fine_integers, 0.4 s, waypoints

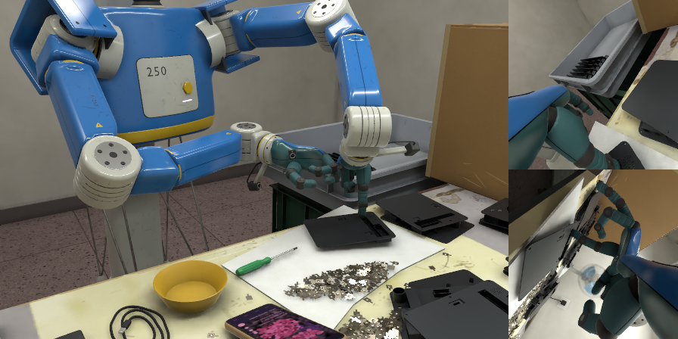R 563 25 857, 83 -53 -18, 56 82 14, 5, tips 18 32 107, 18 62 108, 6 43 74. L 554 153 784, 1 10 -99, 79 -61 -5, 51, tips 15 1 125, 15 -95 125, 6 -35 76. Base. Camera 1022 -606 1155, -67 66 -33, 70 71 0
56324,2454,85690,6128,16513,-3121,531,1812,3231,10658,1784,6190,10778,642,4336,7411,55353,15346,78362,-27463,-13431,-852,5107,1499,139,12471,1508,-9461,12543,559,-3475,7636,0,0,0

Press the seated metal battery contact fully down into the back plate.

56367,2434,85667,6128,16520,-3124,511,1842,3183,10582,1762,6146,10771,638,4344,7357,55333,15356,78229,-27400,-13383,-745,5086,1564,42,12468,1514,-9455,12547,562,-3477,7651,0,10,5
